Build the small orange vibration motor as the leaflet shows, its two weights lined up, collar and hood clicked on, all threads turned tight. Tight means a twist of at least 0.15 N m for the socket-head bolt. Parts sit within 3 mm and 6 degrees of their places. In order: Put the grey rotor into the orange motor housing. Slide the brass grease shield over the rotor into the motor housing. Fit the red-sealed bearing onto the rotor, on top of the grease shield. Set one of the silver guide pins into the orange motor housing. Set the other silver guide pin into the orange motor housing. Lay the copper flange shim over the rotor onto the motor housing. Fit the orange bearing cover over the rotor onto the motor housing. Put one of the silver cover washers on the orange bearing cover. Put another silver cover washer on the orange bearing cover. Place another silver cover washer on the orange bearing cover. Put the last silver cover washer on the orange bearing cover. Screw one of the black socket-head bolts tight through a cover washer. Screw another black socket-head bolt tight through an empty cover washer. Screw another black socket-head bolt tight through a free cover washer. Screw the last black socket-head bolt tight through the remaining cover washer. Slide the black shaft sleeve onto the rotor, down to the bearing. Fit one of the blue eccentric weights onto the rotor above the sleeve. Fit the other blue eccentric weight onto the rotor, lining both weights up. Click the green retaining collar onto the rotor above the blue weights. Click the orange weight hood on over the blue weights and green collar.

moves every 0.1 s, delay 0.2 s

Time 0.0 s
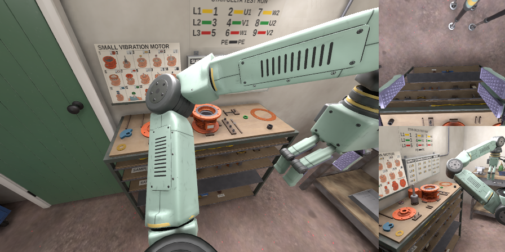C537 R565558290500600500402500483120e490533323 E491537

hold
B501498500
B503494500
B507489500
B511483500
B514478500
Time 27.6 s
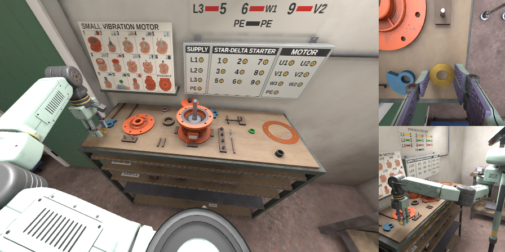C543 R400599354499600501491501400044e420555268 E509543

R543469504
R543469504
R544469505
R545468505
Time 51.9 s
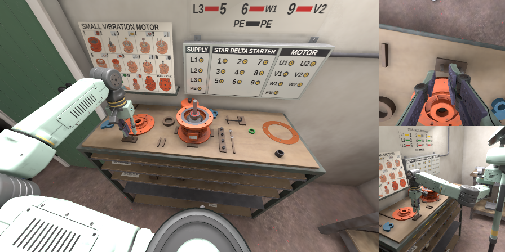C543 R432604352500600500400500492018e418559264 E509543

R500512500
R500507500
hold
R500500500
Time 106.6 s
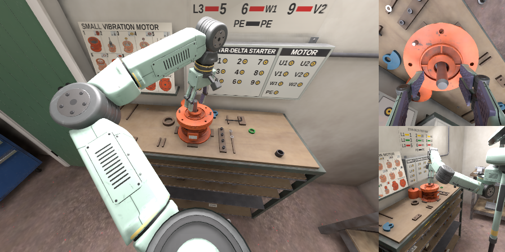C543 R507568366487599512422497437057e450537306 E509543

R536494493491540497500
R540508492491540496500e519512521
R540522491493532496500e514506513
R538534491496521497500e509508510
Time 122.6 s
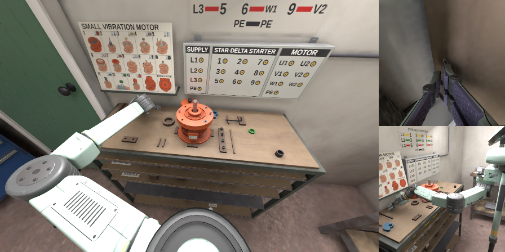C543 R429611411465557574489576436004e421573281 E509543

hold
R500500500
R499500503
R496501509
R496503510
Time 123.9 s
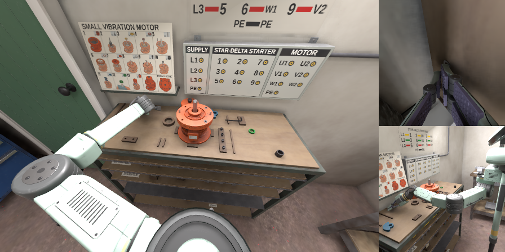C543 R430613411465557574489576436003e421574280 E509543

R507501482
R507501484
R506501488
R505501491
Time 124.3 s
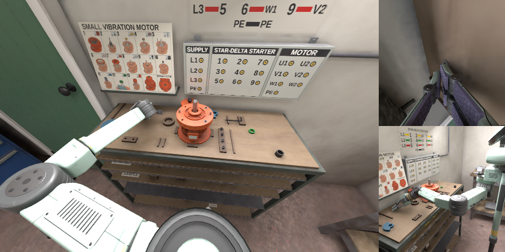C543 R433613404465557575489577437003e419574275 E509543

R503501491
R503501493
hold
R501498500
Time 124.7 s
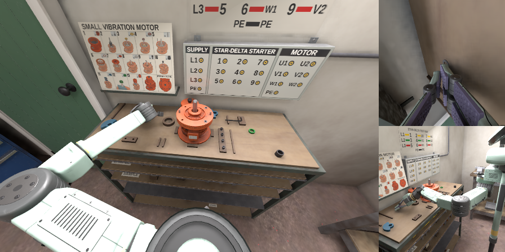C543 R435613400465557575489577437003e418574272 E509543

R500494500
R500492500
hold
hold
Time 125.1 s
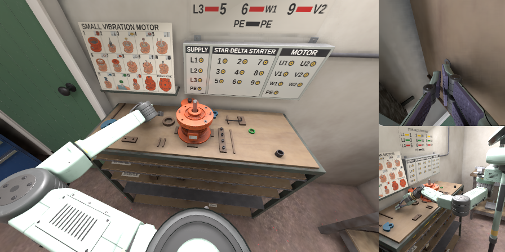C543 R435611400465557574489576436004e418572272 E509543

hold
R500499500501496490508
R499499500501490478500
R499499500501484468500
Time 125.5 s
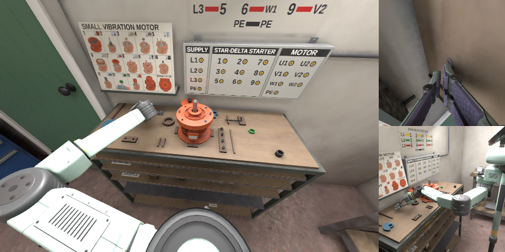C543 R435611400467558574495577437005e418573272 E509543

R499499500500480463500
R500499500498477460500
R500498500497476460500
R500498500495475462500
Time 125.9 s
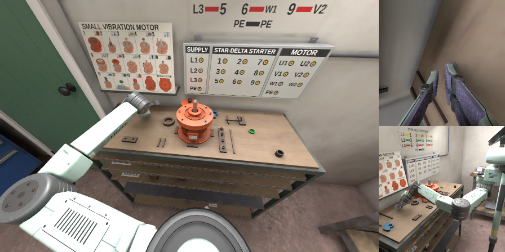C543 R435610400482572567552565444012e418580274 E509543

R499498499493473463500
R500498499492473465500
R500498500490471465500
R500498500487471466500
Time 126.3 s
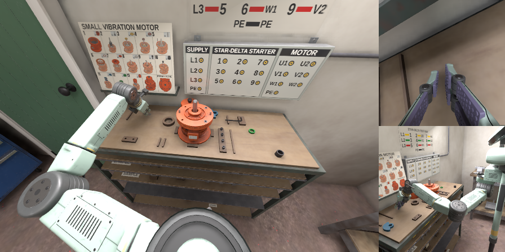C543 R435609399502582557594518471012e420585279 E509543

R499498500485471467500
R499498499484470468500
R500498499482469469500
R500497500479469471500
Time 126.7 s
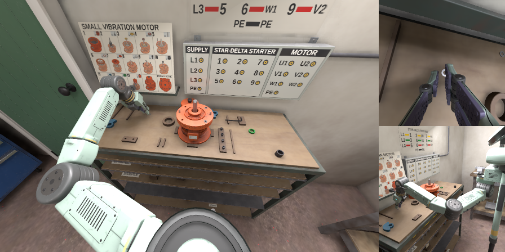C543 R434608399523587544593467516012e423584286 E509543

R500497500478470473500
R500497499476471474500
R499498499474471475500
R499497500472471477500
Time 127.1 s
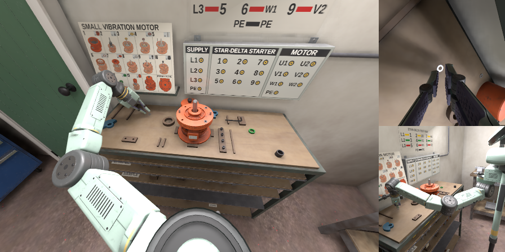C543 R434607399543585531555448565012e428581295 E509543

R500499500472474479500
R504502500476479483500
R506507501483485489500
R504505501491492495500
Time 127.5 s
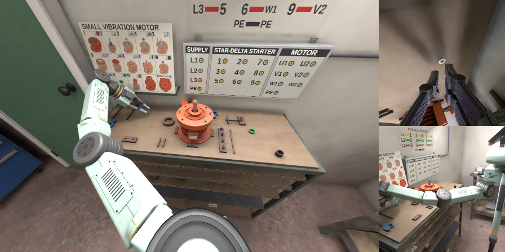C543 R435607399560577519509470595012e437576307 E509543

hold
R500500500
hold
R499501500500500500500
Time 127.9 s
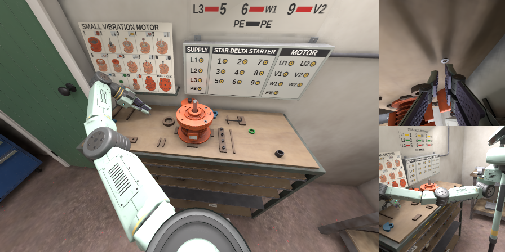C543 R436608399563576517501477597012e439576310 E509543

hold
R500500500
R501500500
R503502501
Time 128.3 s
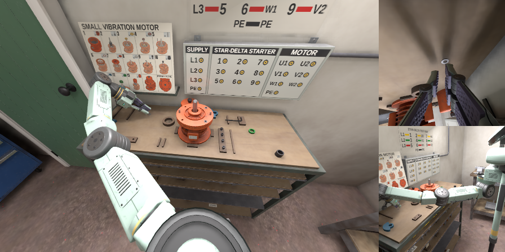C543 R436608399563576517501477597012e439576310 E509543

R506505501
R508507502
R508507501
R505507501
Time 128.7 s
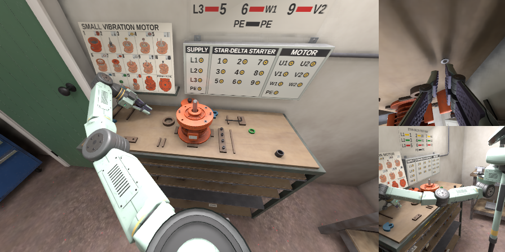C543 R438610399563576517501477597012e438578309 E509543

R501507501
R500505500
R500502498
R500501491
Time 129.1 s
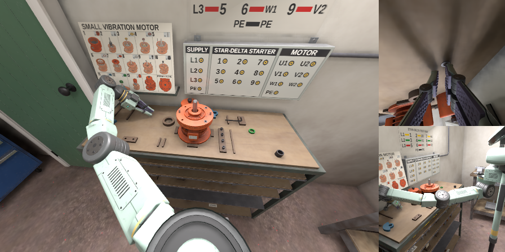C543 R440612400563576517501477597012e438580308 E509543

R501501484
R501501477
R502501473
R502501472e483518473
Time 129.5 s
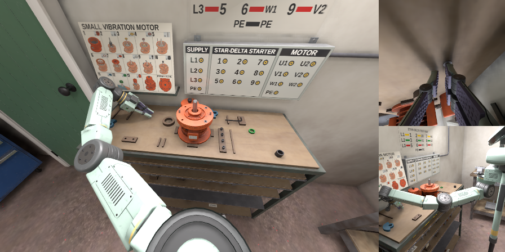C543 R440613394562576517501477597012e431584300 E509543

R502501473e486515474
R502501473e487512474
R502501473e489512475
R501501473
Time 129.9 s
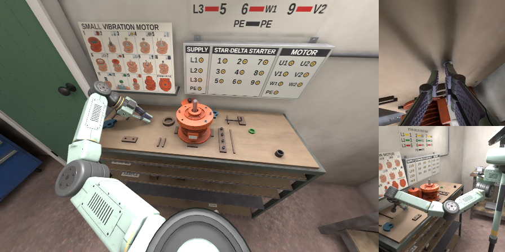C543 R441612382562576518501477597012e424590287 E509543

R501501473
R502501473
R502501473
R502501473
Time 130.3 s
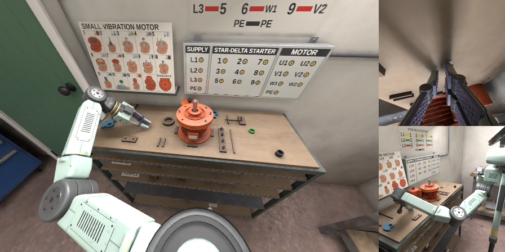C543 R442612370562576518501476597012e421595275 E509543

R502501473
R502501473
R501501473e495501475
R501501473e494495473
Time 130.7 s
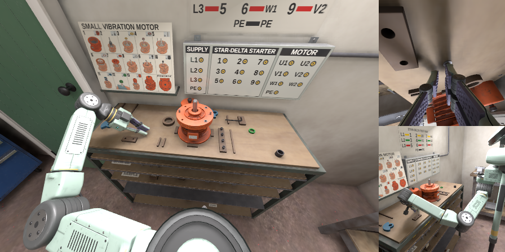C543 R443612358562576518501477597012e419599265 E509543

R500501473
R499501473
R499501474
R498501476
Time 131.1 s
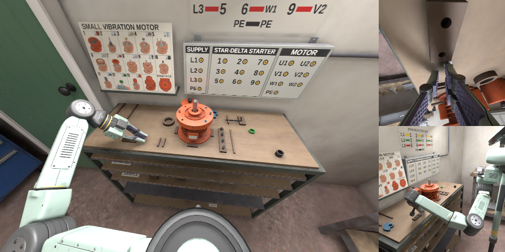C543 R443612347563576518501476597012e417599253 E509543

R498501479e499497480
R498501484e498491482
R498500487e498490485
R499500489
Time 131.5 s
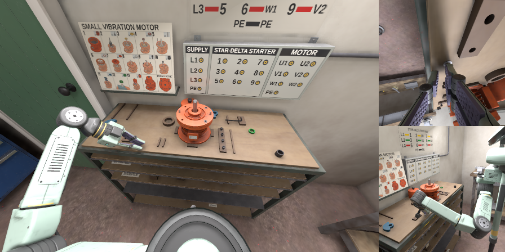C543 R443612337563576518501476597012e417599243 E509543

R499500489
R499500493499500501500
R500500498500500503500
R502500501501499508500
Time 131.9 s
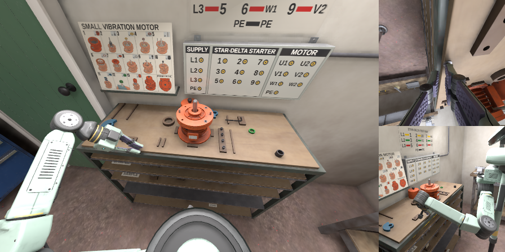C543 R442612333562576517501477597012e417598239 E509543

R503500501501498513500
R503501500501498516500
R504502500501498516500
R503502500502498516500
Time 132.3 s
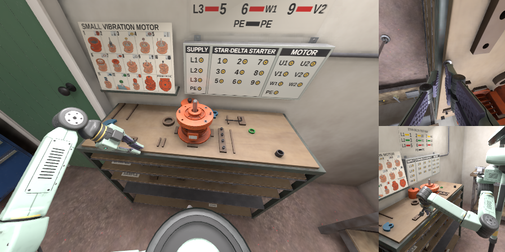C543 R443613333548586519503477597012e416593237 E509543

R503501500502498515500
R502496499501499509500
R501493500500500504506
R498495501502499504500
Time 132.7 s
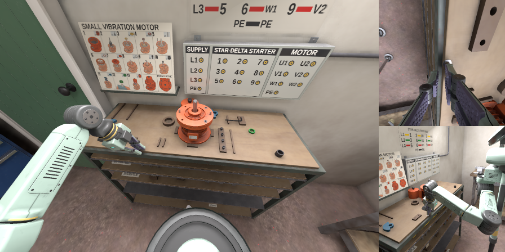C543 R444612333529593522505476597012e415587236 E509543

R496499501505498507500
R494500501508498511500
R493501502509498513500
R495501501506498509500
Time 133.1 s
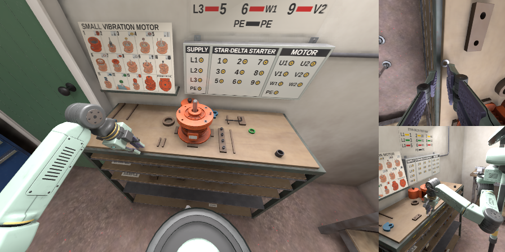C543 R443611334518594528506470595018e416585233 E509543

hold
R500500500
hold
R500500500500500501500
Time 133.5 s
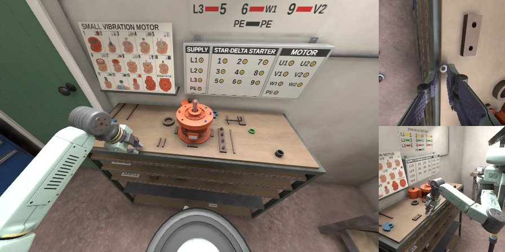C543 R442612334510594534507466594018e416585230 E509543

R498500501502499504500
R497500501504499506500
R498500500503499504500
R499500500501500502500
hold
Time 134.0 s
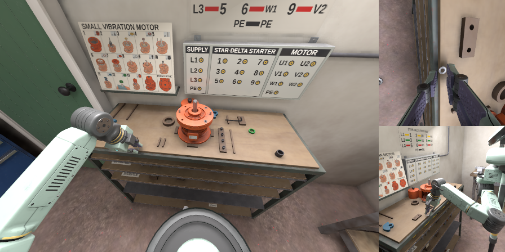C543 R441611334504593537508463593018e416585229 E509543

hold
R500505501
R500510503
R500510504
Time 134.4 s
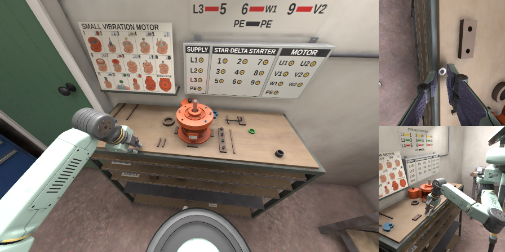C543 R441612334503593537509463592018e416585229 E509543

R500507503
R500504502
hold
hold
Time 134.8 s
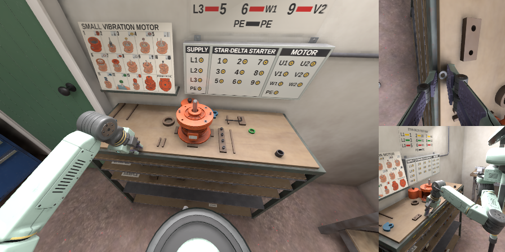C543 R441615335503593537509463592018e416586230 E509543

hold
R500501500500499500482
hold
R500501500500500500500
hold
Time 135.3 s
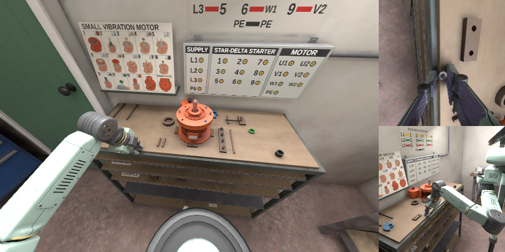C543 R441615336503593538508462592015e416586230 E509543

hold
hold
hold
hold
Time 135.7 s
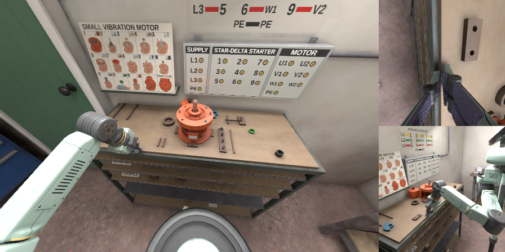C543 R440615335504593537508463592001e417586230 E509543

hold
hold
hold
R501497502
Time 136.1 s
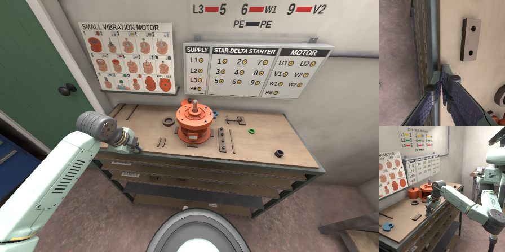C543 R440615335504593537508462592001e416586230 E509543

R502489502500502501500
R507483503498511504500
R514481505496522508500
R520480507494532510500
R525477508493538511500
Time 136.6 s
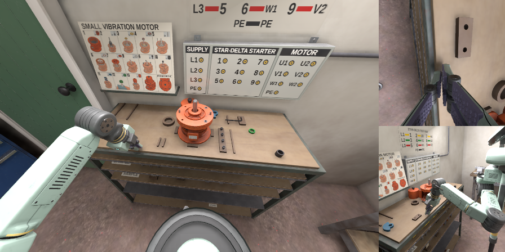C543 R443609336504594535520465591001e415580235 E509543

R527475508493541511500e500476541
R527474509493542510500e502476540
R527474509493543508500e506465535
R526475509493543506500e510457530
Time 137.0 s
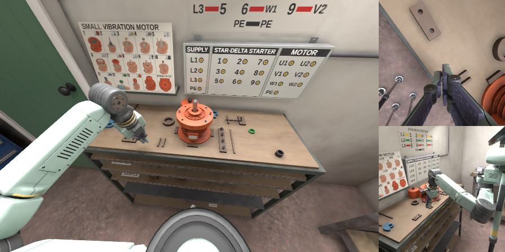C543 R454599340505597522572481567001e415569252 E509543

R527475509494543505500e513462531
R528475509494544503500e516464531
R529479509493544502500e516475534
R529482510494543500500e515490540
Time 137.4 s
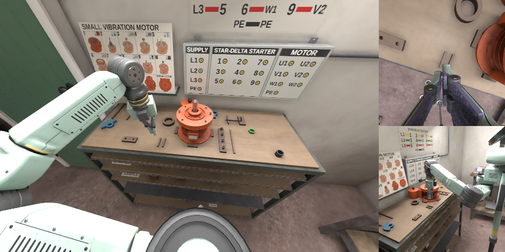C543 R465588344506599508599493510001e420552265 E509543

R531486511494544499500e518489539
R533490511494544498500e521488538
R535492511494544496500e521498541
R534495511494541494500e522495536
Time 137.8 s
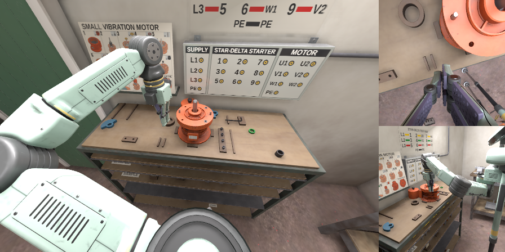C543 R478580349507600494585491447001e428546282 E509543

R527503509495533495500e518496527
R519507506497523496500
R510506503499512497500
R503503501500504499500
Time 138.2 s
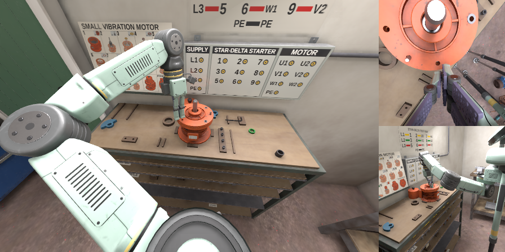C543 R491580353507598482544480412001e435546296 E509543

hold
hold
R499504501
R499508501
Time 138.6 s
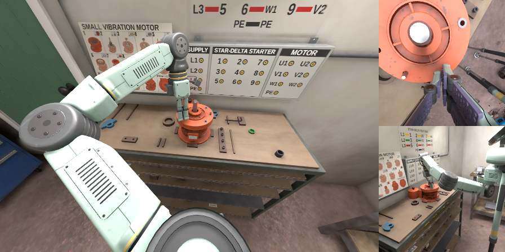C543 R493581354508598481537479410001e436547297 E509543

R500507500
hold
hold
R500500500500500500509
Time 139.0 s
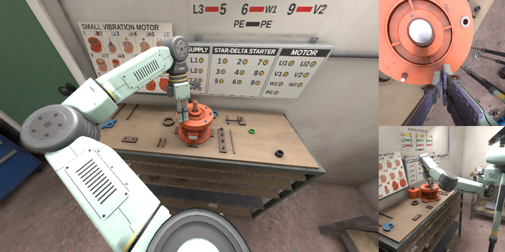C543 R493584354508598481537479410001e435548297 E509543

hold
R500500500500500500518
R499500502
R498500504
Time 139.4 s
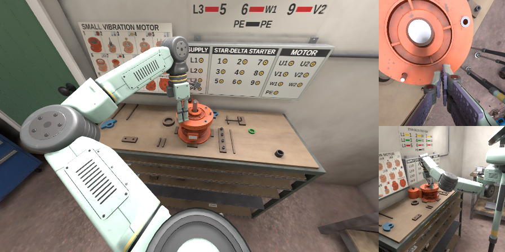C543 R493583354508598481537479410003e435548297 E509543

R498500505
R498500505
R498499505
R498499504
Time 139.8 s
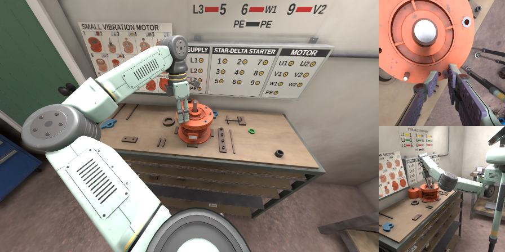C543 R492583355508598481537479410023e436548297 E509543

R499500503
R500500501
hold
hold
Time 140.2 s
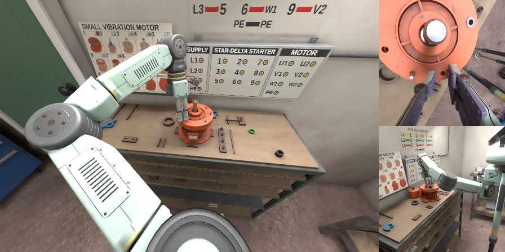C543 R492583357508598481537479410024e436548298 E509543

hold
hold
R499500501499500499500
R499500502498500499500
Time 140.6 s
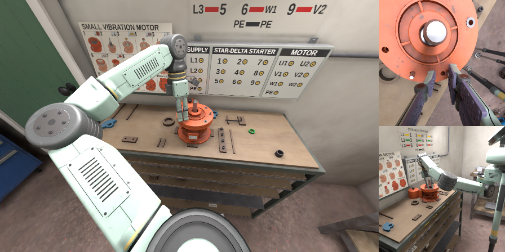C543 R492582356508598481537479410024e436548298 E509543

hold
hold
hold
hold
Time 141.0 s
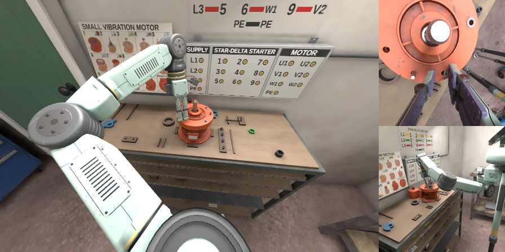C543 R491582357509597479537477410024e437548299 E509543

hold
R500491500
R499481501501501499483
R495479507508507496500
R487483515516514492500e489497483
